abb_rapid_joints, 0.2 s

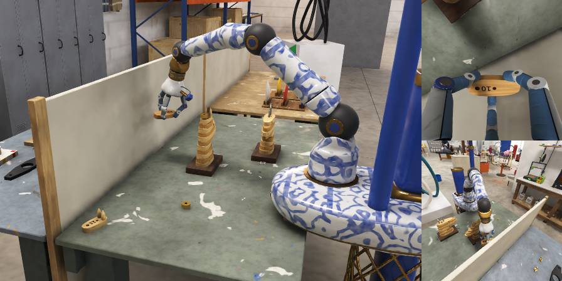R joints 11 44 -13 65 12 55 -56, 677 -204 192, 28 -9 -96, 83 52 19, 48, tips 0 -32 146, 27 16 146, -29 17 148. Torso joints 576. Base. Camera 113 1154 627, 26 -90 -35, -96 -28 3
MoveAbsJ [11.5,44.3,-12.8,65.4,11.7,54.5,-55.5], vmax, fine, tool0;
g_MoveTo 48.4;
Set_thumb [0.0,-31.6,146.4];
Set_index [27.3,15.5,145.9];
Set_middle [-28.9,17.2,147.7];
Set_torso [575.8];
Set_base [0.0,0.0,0.0];

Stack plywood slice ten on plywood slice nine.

MoveAbsJ [13.6,35.1,-11.4,76.6,10.8,44.0,-64.3], vmax, fine, tool0;
g_MoveTo 33.5;
Set_thumb [0.0,-24.8,144.7];
Set_index [20.0,16.4,144.1];
Set_middle [-14.6,6.9,142.6];
Set_base [-0.1,0.0,0.0];
